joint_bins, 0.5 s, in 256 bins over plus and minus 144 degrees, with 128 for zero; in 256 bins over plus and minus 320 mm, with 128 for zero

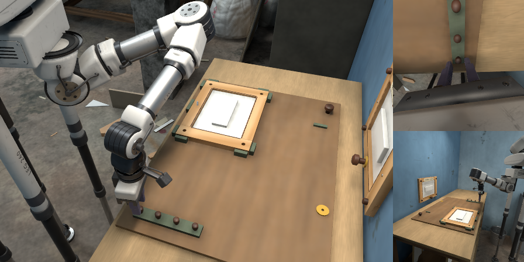R joints -25 108 95 142 82 72 -112, 448 -214 897, -1 0 -100, -6 -100 0, 29. Torso joints 635. Base. Camera 652 -685 1594, -8 73 -68, 100 9 -2

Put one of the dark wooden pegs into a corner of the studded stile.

128 128 130 128 130 127 127 1 128 128 128 128
